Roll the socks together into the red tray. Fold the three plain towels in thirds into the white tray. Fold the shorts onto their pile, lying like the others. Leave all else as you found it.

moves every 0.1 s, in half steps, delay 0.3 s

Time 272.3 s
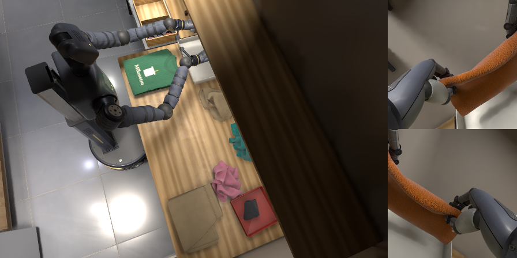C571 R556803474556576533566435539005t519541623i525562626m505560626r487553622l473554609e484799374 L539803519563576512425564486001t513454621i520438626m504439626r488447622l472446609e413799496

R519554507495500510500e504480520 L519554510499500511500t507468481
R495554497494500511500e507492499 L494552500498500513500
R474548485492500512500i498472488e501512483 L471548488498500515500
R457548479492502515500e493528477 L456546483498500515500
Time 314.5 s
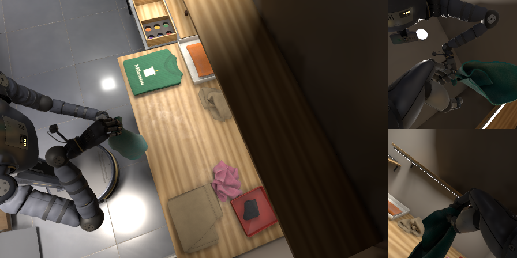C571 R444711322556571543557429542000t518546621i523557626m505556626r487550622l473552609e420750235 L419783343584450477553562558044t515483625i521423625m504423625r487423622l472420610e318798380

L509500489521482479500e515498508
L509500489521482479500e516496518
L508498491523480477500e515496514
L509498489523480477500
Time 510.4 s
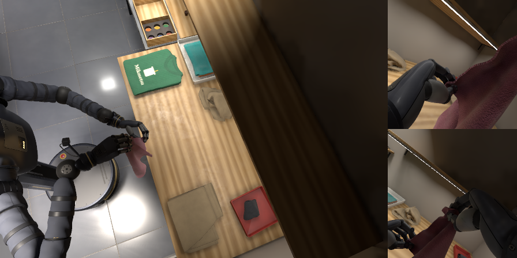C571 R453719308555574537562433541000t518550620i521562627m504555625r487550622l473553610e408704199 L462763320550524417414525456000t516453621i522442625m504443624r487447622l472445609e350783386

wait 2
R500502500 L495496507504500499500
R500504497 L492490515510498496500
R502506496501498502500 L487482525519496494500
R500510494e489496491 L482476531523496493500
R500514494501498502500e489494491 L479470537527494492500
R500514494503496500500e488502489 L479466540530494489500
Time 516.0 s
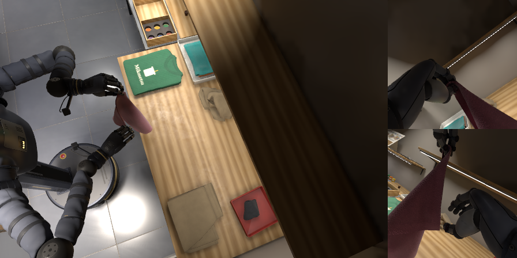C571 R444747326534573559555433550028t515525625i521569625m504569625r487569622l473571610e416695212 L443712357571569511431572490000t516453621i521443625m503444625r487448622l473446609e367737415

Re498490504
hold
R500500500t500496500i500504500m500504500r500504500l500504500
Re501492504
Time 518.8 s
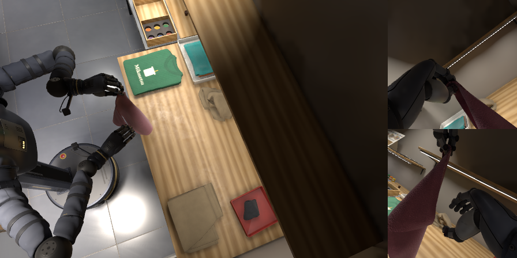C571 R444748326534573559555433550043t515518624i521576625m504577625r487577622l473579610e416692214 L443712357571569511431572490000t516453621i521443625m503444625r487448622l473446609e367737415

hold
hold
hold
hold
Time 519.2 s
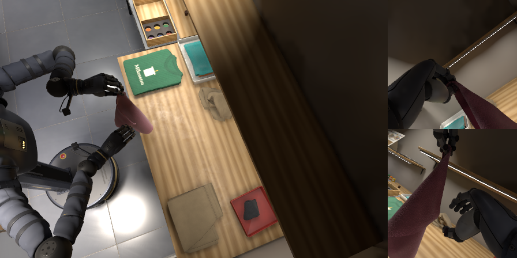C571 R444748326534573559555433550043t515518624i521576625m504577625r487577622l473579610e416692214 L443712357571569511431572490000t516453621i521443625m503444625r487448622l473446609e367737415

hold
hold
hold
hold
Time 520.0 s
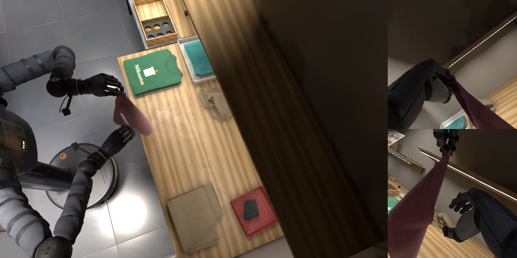C571 R444748326534573559555433550043t515518624i521576625m504577625r487577622l473579610e416692214 L443712357571569511431572490000t516453621i521443625m503444625r487448622l473446609e367737415

hold
hold
hold
hold
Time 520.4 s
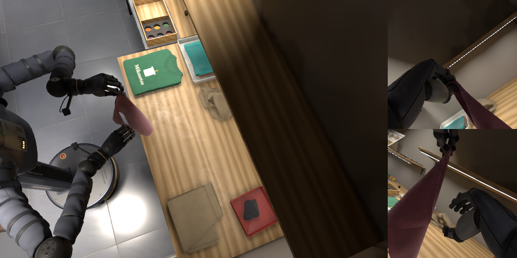C571 R444748326534573559555433550043t515518624i521576625m504577625r487577622l473579610e416692214 L443712357571569511431572490000t516453621i521443625m503444625r487448622l473446609e367737415

hold
hold
hold
hold
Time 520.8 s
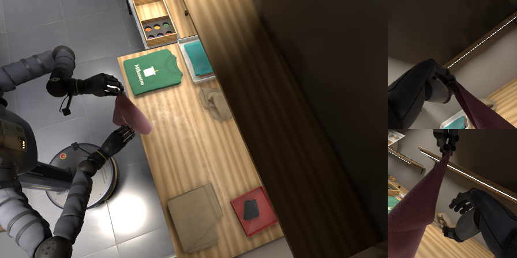C571 R444748326534573559555433550043t515518624i521576625m504577625r487577622l473579610e416692214 L443712357571569511431572490000t516453621i521443625m503444625r487448622l473446609e367737415

hold
hold
hold
hold
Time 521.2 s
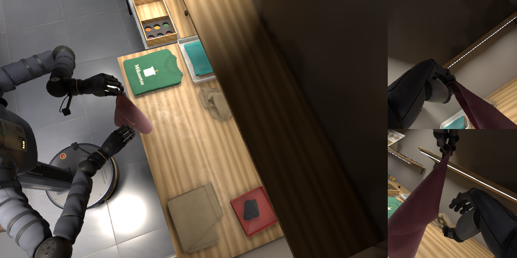C571 R444748326534573559555433550043t515518624i521576625m504577625r487577622l473579610e416692214 L443712357571569511431572490000t516453621i521443625m503444625r487448622l473446609e367737415

hold
hold
hold
hold
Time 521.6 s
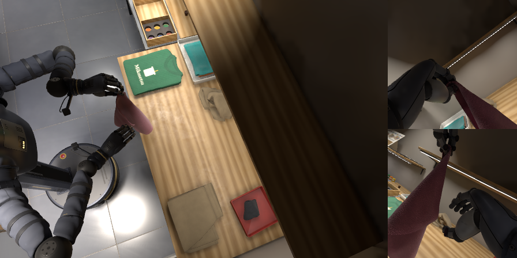C571 R444748326534573559555433550043t515518624i521576625m504577625r487577622l473579610e416692214 L443712357571569511431572490000t516453621i521443625m503444625r487448622l473446609e367737415

hold
hold
hold
hold
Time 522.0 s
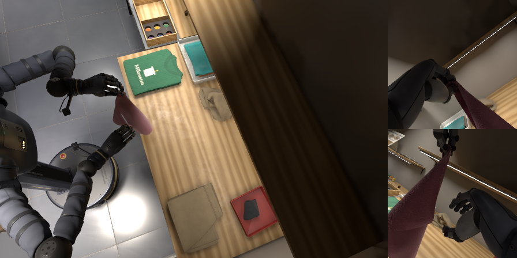C571 R444748326534573559555433550043t515518624i521576625m504577625r487577622l473579610e416692214 L443712357571569511431572490000t516453621i521443625m503444625r487448622l473446609e367737415

hold
hold
hold
hold
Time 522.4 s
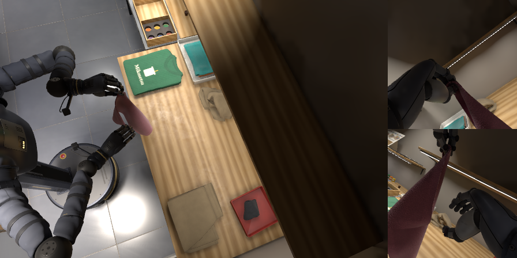C571 R444748326534573559555433550043t515518624i521576625m504577625r487577622l473579610e416692214 L443712357571569511431572490000t516453621i521443625m503444625r487448622l473446609e367737415

hold
hold
hold
hold
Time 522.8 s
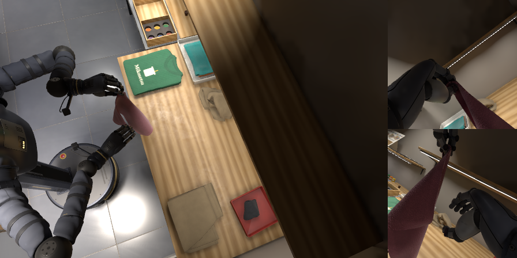C571 R444748326534573559555433550043t515518624i521576625m504577625r487577622l473579610e416692214 L443712357571569511431572490000t516453621i521443625m503444625r487448622l473446609e367737415

hold
hold
hold
hold
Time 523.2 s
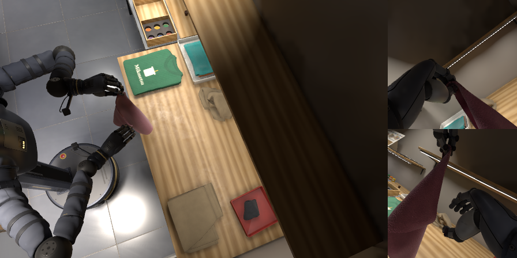C571 R444748326534573559555433550043t515518624i521576625m504577625r487577622l473579610e416692214 L443712357571569511431572490000t516453621i521443625m503444625r487448622l473446609e367737415

hold
hold
hold
hold
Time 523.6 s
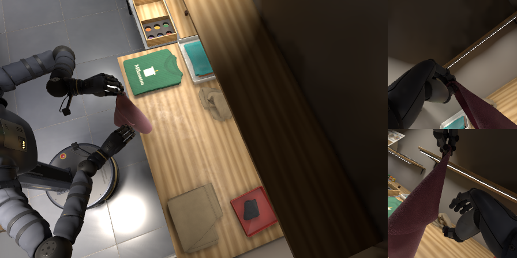C571 R444748326534573559555433550043t515518624i521576625m504577625r487577622l473579610e416692214 L443712357571569511431572490000t516453621i521443625m503444625r487448622l473446609e367737415

hold
hold
hold
hold
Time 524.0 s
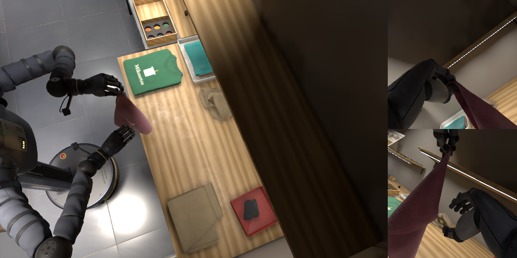C571 R444748326534573559555433550043t515518624i521576625m504577625r487577622l473579610e416692214 L443712357571569511431572490000t516453621i521443625m503444625r487448622l473446609e367737415

hold
hold
hold
hold
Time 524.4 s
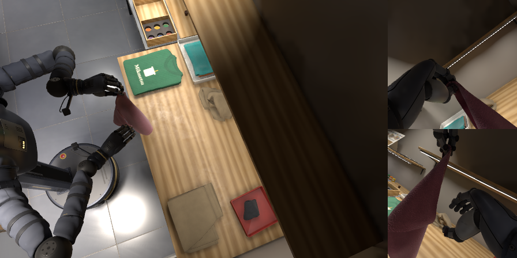C571 R444748326534573559555433550043t515518624i521576625m504577625r487577622l473579610e416692214 L443712357571569511431572490000t516453621i521443625m503444625r487448622l473446609e367737415

hold
hold
hold
R502500496
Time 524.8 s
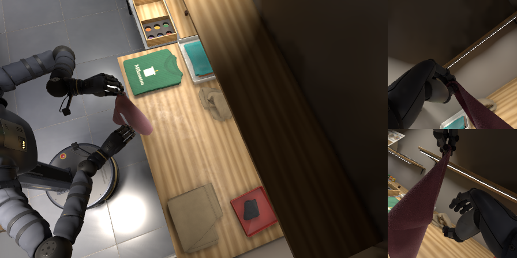C571 R444748326534573559555433550043t515518624i521576625m504577625r487577622l473579610e416692214 L443712357571569511431572490000t516453621i521443625m503444625r487448622l473446609e367737415

R506500489501502502500
R513502475503506503500
R521504460502510506500e479504470
R525506446504514507500e473504463
R528510435505518509500
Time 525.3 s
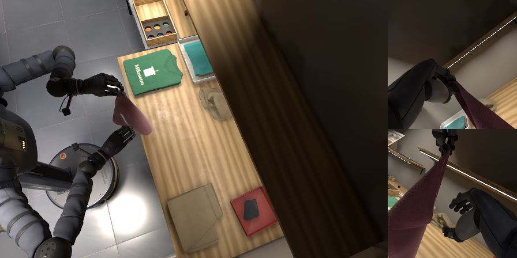C571 R445748325534573559556433550043t515518624i521576625m504577625r487577622l473579610e416692213 L443712357571569511431572490000t516453621i521443625m503444625r487448622l473446609e367737415

R526514427506520513500
R525518419509522516500e449532436
R520522416513522518500e443538438
R513528417517522520500e438550438
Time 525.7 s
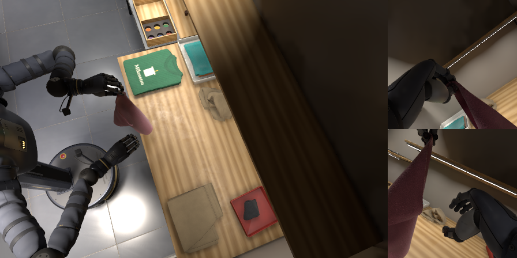C571 R450749314536573558564435542043t515518624i521576625m504577625r487577622l473579610e410695204 L443712357571569511431572490000t516453621i521443625m503444625r487448622l473446609e367737415

R504534422520522523500e434564443
R495540430525522526500e430572447
R487544445529518527500e431582457
R478546463532516528500e431592470
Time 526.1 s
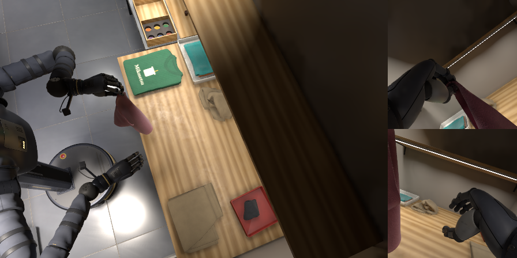C571 R455754296536572559578442525043t515518624i521576625m504577625r487577622l473579610e398704191 L443712357571569511431572490000t516453621i521443625m503444625r487448622l473446609e367737415

R472546480534512526500e435598480
R466540501538508525500e441600493
R462536517539506527500e446602505
R462530533539502524500e454600514
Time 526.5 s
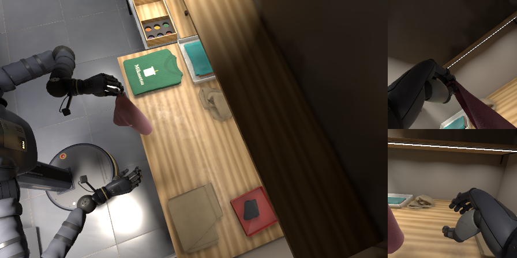C571 R452763284530566569590456502043t515518624i521576625m504577625r487577622l473579610e383722181 L443712356571569511431572490000t516453621i521443625m503444625r487448622l473446609e367737415

R462522544540498521500
R463514551538496520500
R464504553534496518500
R468498552530494513500
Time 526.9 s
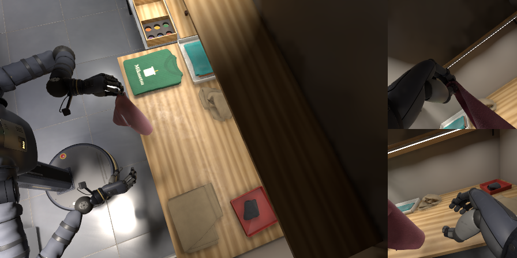C571 R444770288523549584596476488043t515518624i521576625m504577625r487577622l473579610e371744181 L443712357571569511431572490000t516453621i521443625m503444625r487448622l473446609e367737415

R471494549528494510500
R477492541524494509500
R482492531517494507500
R489494521511496504500
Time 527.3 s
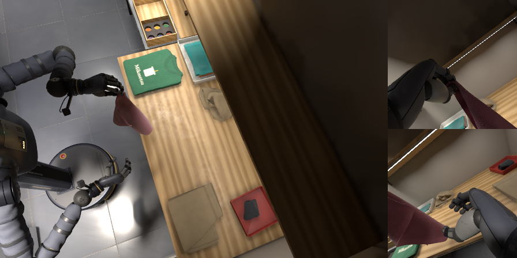C571 R436771300515527595599493487043t515518624i521576625m504577625r487577622l473579610e365761188 L443712357571569511431572490000t516453621i521443625m503444625r487448622l473446609e367737415

R494496511507498502500
R497498503
hold
hold
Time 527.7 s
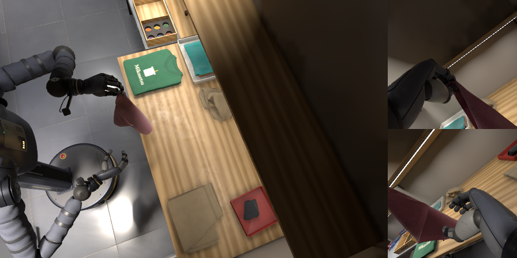C571 R432769307510515598600499490043t515518624i521576625m504577625r487577622l473579610e363769193 L443712357571569511431572490000t516453621i521443625m503444625r487448622l473446609e367737415

L497500500500502500500
L497500500500506500500
L496500498500512500500
L493500498500516500500
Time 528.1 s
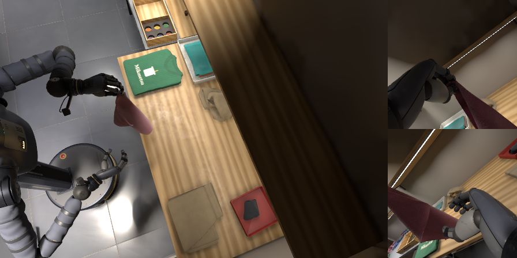C571 R432769307509514599600500490043t515518624i521576625m504577625r487577622l473579610e363770194 L443712357571569511431572490000t516453621i521443625m503444625r487448622l473446609e367737415

L490500498499518498500
L490498498499520498500
L489498496500520500500
L489498496500520500500
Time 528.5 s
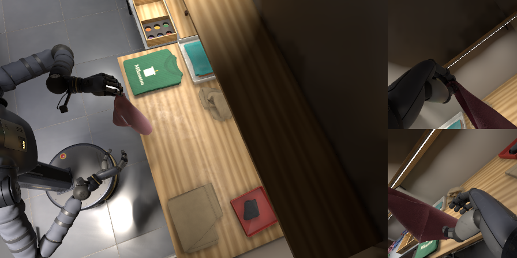C571 R432769307509514599600500490043t515518624i521576625m504577625r487577622l473579610e363769194 L442712356572569504431572497000t516453621i521443625m503444625r487448622l473446609e364738417

L490500498498520501500
L492500497498520501500
L492500497500520500500
L490500498500520500500
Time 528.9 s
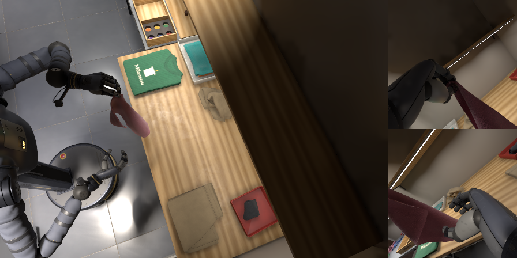C571 R432769307509514599600500490043t515518624i521576625m504577625r487577622l473579610e363769194 L440712355572569493431572507000t516453621i521443625m503444624r487448622l473446609e359739422

L490498498500520500500
L490498498500520500500
L492500497500522500500
L493500498499522498500
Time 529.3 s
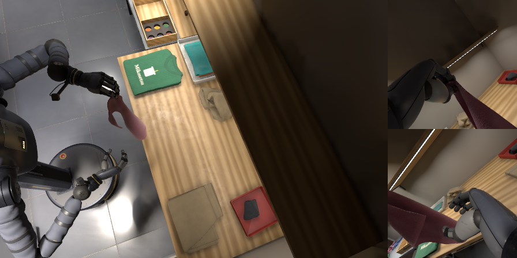C571 R432769307509514599600500490043t515518624i521576625m504577625r487577622l473579610e363769194 L438712354570570483433572517000t516453621i521443625m503444624r487448622l473446609e354739425

L493500498500520500500
L492500497500520500500e479482518
L490500495500520500500e480480517
L492498497500520500500e485490510
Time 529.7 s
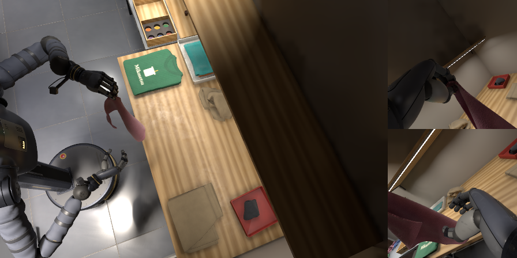C571 R432769307509514599600500490043t515518624i521576625m504577625r487577622l473579610e363769194 L437712353566569472436572527000t516453621i521443625m503444624r487448622l473446609e349738429

L492500497498520501500e487490509
L492500497498520501500
L493500498500520500500
L493498498500520500500
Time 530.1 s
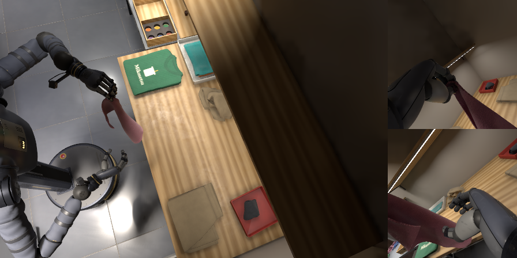C571 R432769307509514599600500490043t515518624i521576625m504577625r487577622l473579610e363769194 L435712351562569464440572536000t516453621i521443625m503444624r487448622l473446609e346735432

L492500497500520500500
L492500497500520500500
L495500497500518500500
L495500497500518500500
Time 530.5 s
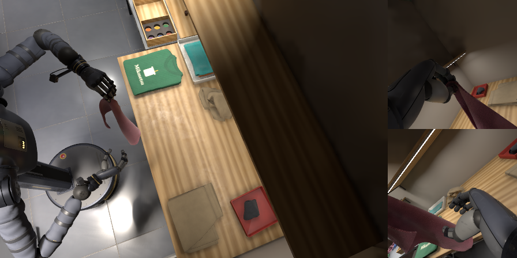C571 R432769307509514599600500490043t515518624i521576625m504577625r487577622l473579610e363769194 L433712350556570455446572544000t516453621i521443625m503444624r487448622l473446609e343733433

L495500497500514500500
L496498498500508500500
L496500498500504500500
hold
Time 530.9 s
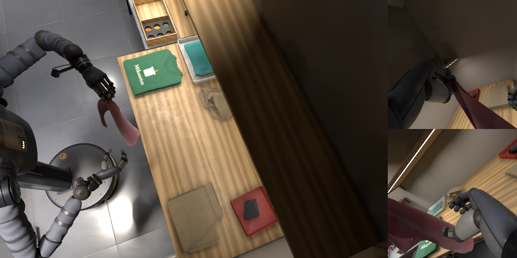C571 R432769307510514599600500490043t515518624i521576625m504577625r487577622l473579610e363769194 L431712349548570447454572552000t516453621i521443625m503444624r487448622l473446609e344734433

hold
L500498500
hold
hold
